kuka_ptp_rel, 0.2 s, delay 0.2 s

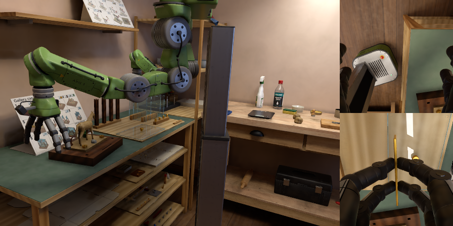R joints 46 -25 84 55 117 150 -88, 347 -482 1041, -2 -2 -100, -94 35 1, 0, tips 18 -7 146, 18 7 146, -18 7 146, -18 -7 146. L joints 35 -9 77 45 120 148 -119, 440 449 1046, 0 0 -100, 92 -39 0, 126, tips 18 74 147, 18 -74 147, -18 -74 147, -18 74 147. Torso joints 824. Base. Camera -18 1244 1356, 8 -97 -23, -99 -10 4

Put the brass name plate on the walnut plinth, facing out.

R: PTP_REL {A1 -7.31, A2 -0.33, A3 0.75, A4 0.07, A5 -2.04, A6 2.27, A7 3.94}
